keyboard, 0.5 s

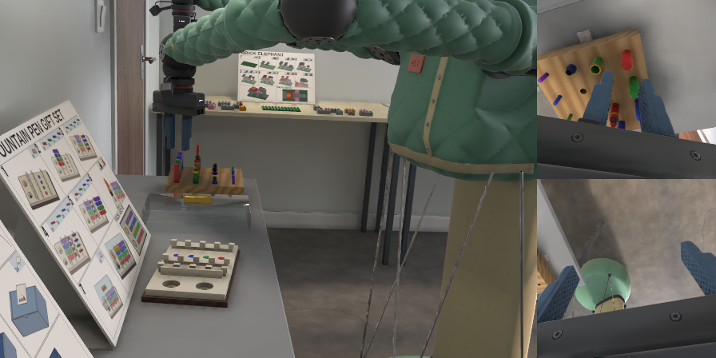R -249 116 1819, 0 100 0, -8 0 100, 110. L -193 282 1370, 0 100 0, -92 0 39, 28. Camera 422, 1 25 97, 100 -5 0

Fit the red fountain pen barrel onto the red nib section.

L> a2 f11 s4
